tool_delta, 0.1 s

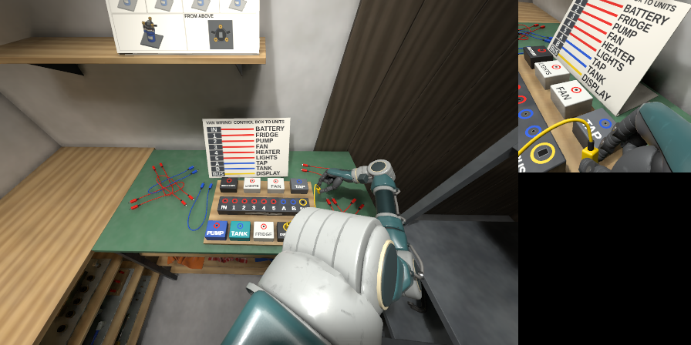R 270 611 435, -43 88 -18, -58 -12 81, 0, tips 30 40 122, 19 60 126, 6 45 62, -10 43 56, -22 41 51. Base. Head -54 49. Camera 1520, 0 76 65, 100 0 0

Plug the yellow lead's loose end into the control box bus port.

R483498496511488491500t492519492i501474489m500500500r500500500l501500500 B500500500
